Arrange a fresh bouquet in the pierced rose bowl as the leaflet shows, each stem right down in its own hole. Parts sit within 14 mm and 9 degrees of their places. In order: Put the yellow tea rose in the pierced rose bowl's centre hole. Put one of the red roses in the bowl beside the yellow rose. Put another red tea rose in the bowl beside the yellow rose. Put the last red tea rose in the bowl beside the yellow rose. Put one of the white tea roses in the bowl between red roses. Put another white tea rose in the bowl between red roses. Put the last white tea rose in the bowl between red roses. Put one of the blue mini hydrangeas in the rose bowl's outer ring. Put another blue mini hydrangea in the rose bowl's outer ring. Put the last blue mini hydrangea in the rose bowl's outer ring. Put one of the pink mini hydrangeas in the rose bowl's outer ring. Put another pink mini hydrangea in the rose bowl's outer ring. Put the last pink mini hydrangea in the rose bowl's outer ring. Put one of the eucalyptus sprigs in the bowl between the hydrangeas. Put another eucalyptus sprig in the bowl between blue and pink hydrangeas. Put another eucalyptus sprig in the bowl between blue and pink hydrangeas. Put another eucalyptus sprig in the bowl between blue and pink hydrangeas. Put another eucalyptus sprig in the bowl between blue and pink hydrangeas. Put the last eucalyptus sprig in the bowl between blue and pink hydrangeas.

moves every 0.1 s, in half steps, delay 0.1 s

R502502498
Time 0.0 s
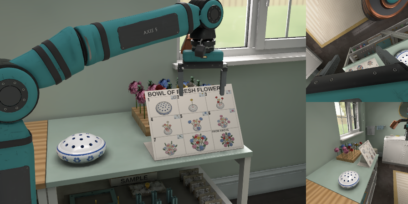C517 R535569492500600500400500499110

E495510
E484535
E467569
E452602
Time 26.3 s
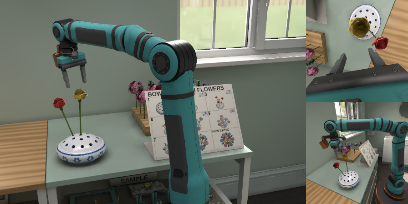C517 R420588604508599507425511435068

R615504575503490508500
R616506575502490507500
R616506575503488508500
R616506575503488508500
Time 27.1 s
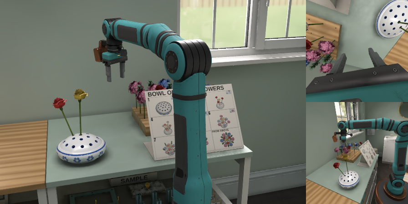C517 R459589631497599510433505426068

R616508576504490507500
R616508576504490507500
R617508577502488506500
R614510577502488506500
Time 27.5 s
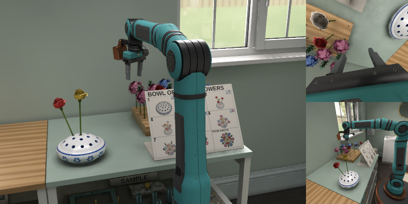C517 R479591644491599510437503422068

R615514578503490508500
R611520574503490508500
R600530568503492508500
R583540558502492506500
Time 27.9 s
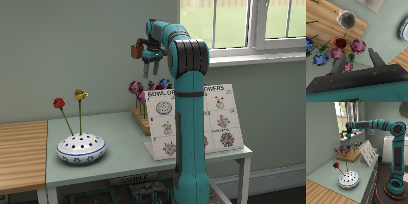C517 R498593658486598511443501418068

R554544543
R530538526501496502500
R511524509
R504512502
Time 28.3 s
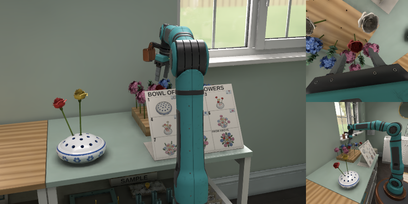C517 R507599665483598511445500416068

hold
hold
R499500498
hold
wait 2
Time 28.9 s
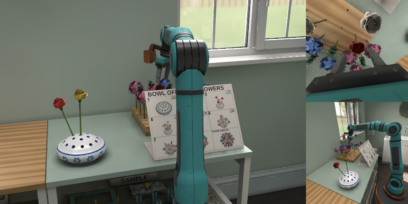C517 R508601665483598511446500416068

R498500497
hold
hold
hold
hold
